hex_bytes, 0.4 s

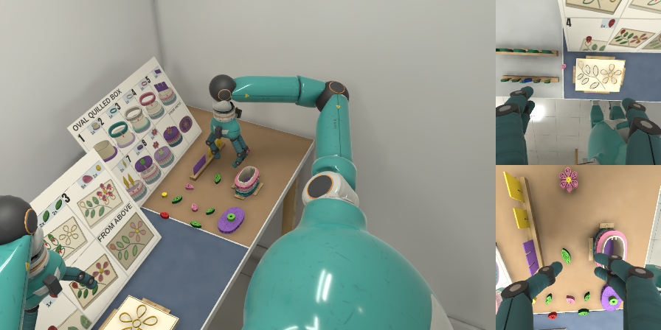R -71 826 981, 1 100 -1, 90 -1 -44, 47, tips 0 -32 146, 12 32 147, -12 31 147. L -318 655 372, 0 100 0, 45 0 89, 126, tips 0 75 145, 12 -74 147, -12 -74 147. Base. Camera 915, -1 66 75, 100 1 0

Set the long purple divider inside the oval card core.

7ED3D880F8038147D3CE28008597F58007BB7F68007BD7F5800800800800800800000800800800800800800800800800800800800
